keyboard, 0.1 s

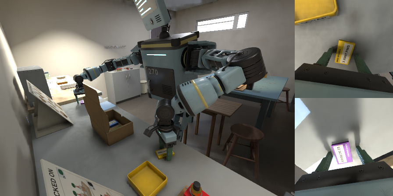R -599 441 1119, -1 100 2, -93 -1 -38, 74. L 63 440 472, 0 100 0, -30 0 95, 69. Base. Camera 455, -1 36 93, 100 4 0

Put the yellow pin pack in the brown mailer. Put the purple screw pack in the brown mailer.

R> x35 L> x35
